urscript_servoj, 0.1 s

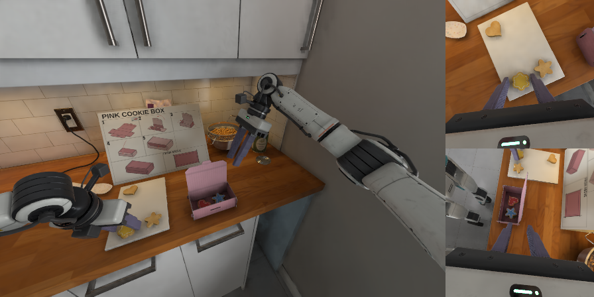R joints 83 29 -55 62 -87 105 -63, 570 -160 150, -5 42 -91, 99 13 0, 40. L joints 76 54 -77 121 -115 84 58, 477 201 28, 37 -6 -93, -15 -99 0, 58. Torso joints 373. Base. Camera 157 -21 455, 83 -20 -52, -23 -97 0
servoj([1.4559, 0.5002, -0.9597, 1.0812, -1.5260, 1.8240, -1.0943]) # right
rq_move(176) # right
servoj([1.3212, 0.9422, -1.3473, 2.1182, -2.0076, 1.4578, 1.0087]) # left
rq_move(140) # left
set_torso([0.373])
set_base([0.000, 0.000, 0.0000])

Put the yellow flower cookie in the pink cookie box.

servoj([1.4478, 0.5026, -0.9609, 1.0858, -1.5277, 1.8175, -1.0960]) # right
servoj([1.3087, 0.9439, -1.3605, 2.1174, -2.0266, 1.4396, 1.0124]) # left
set_torso([0.377])
set_base([0.000, 0.000, 0.0001])
